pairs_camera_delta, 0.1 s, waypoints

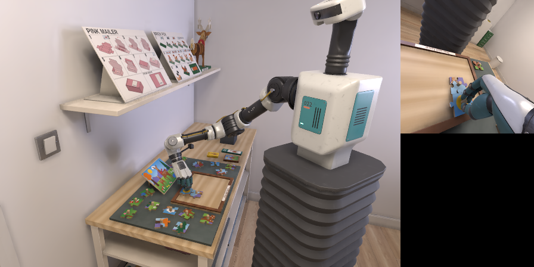R -69 267 1237, 1 93 37, 55 31 -78, 4, tips 14 37 124, 24 56 126, 6 56 125, -10 42 59, -22 41 54. Base. Camera 742, 1 -93 -36

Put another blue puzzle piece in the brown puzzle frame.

position x=+0 y=+0 z=+1 rotation rx=-0.2 ry=-0.4 rz=+0.0 grip=-4 thumb thumb_x=+2 thumb_y=+6 thumb_z=-2 index index_x=-1 index_y=-4 index_z=-1 middle middle_x=+0 middle_y=-2 middle_z=+0 ring ring_x=+0 ring_y=+0 ring_z=+0 little little_x=+1 little_y=+0 little_z=+1 | base forward=+0 left=+0 turn_left=+0.0
